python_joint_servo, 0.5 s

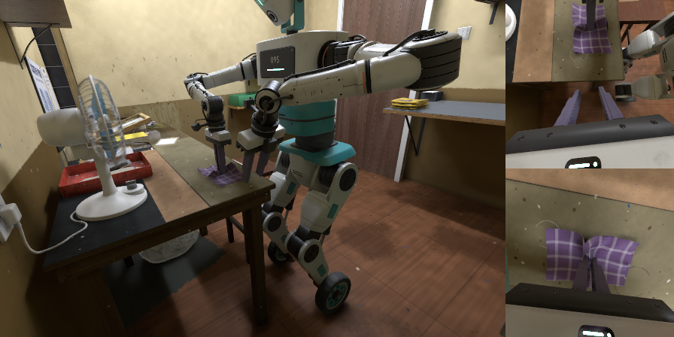R joints 78 30 -100 113 74 -80 83, 363 -85 768, 0 0 -100, 4 -100 0, 9. L joints 84 66 -97 121 97 -60 -32, 370 171 840, -1 -43 -90, -99 -12 7, 44. Torso joints 323. Base. Camera 707 748 1134, -47 -80 -38, -85 53 -6
right.servo_j([1.360, 0.518, -1.745, 1.971, 1.291, -1.388, 1.454])
right.gripper.move(0.009)
left.servo_j([1.459, 1.150, -1.699, 2.119, 1.696, -1.050, -0.551])
left.gripper.move(0.044)
torso.move(0.323)
base.move(0.000, 0.000, 0.000)

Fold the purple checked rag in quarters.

right.servo_j([1.412, 0.530, -1.691, 2.006, 1.366, -1.444, 1.457])
right.gripper.move(0.007)
